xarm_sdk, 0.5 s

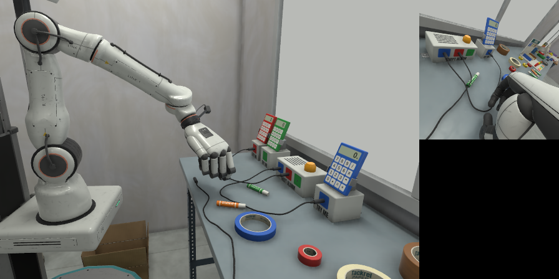R 548 28 40, 8 6 -99, 66 -75 0, 6, tips 24 47 155, 25 87 156, 9 62 105, -14 57 93, -30 56 84. Base. Camera 493 -757 401, 4 96 -27, 100 -4 0
arm.set_servo_cartesian([548.0, 27.9, 40.2, 179.8, -5.9, 41.3])
arm.set_gripper_position(38)
arm.move_thumb(24.2, 47.0, 154.5)
arm.move_index(25.2, 86.9, 156.2)
arm.move_middle(9.3, 61.9, 105.0)
arm.move_ring(-13.9, 57.4, 93.4)
arm.move_little(-30.1, 55.9, 84.2)
base.move(0.0, 0.0, 0.0)

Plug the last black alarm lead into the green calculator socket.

arm.set_servo_cartesian([525.5, 35.8, 39.5, 179.7, -6.2, 58.7])
arm.move_thumb(24.3, 46.3, 154.3)
arm.move_index(25.1, 86.5, 156.2)
arm.move_middle(9.2, 62.0, 105.2)
arm.move_ring(-13.9, 57.3, 92.7)
arm.move_little(-30.1, 55.6, 84.4)
